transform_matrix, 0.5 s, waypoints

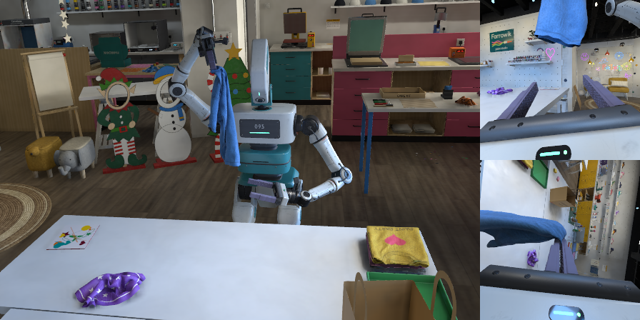R 446 -129 1427, 81 36 -47, 50 2 87, 4. L 405 5 878, 30 -90 30, -95 -27 13, 109. Base. Camera 2229 408 1725, -91 -22 -35, -22 97 -4
right matrix: -0.318 0.498 0.807 0.446 0.933 0.015 0.359 -0.129 0.166 0.867 -0.469 1.427; gripper: 0.004
left matrix: 0.038 -0.953 0.301 0.405 0.327 -0.273 -0.905 0.005 0.944 0.133 0.301 0.878; gripper: 0.109
base: 0.000 0.000 0.000

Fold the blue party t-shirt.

right matrix: -0.229 0.495 0.838 0.450 0.958 -0.038 0.284 -0.129 0.172 0.868 -0.466 1.428; gripper: 0.000
left matrix: 0.324 -0.885 0.334 0.401 0.448 -0.167 -0.878 0.017 0.833 0.434 0.342 0.879; gripper: 0.102
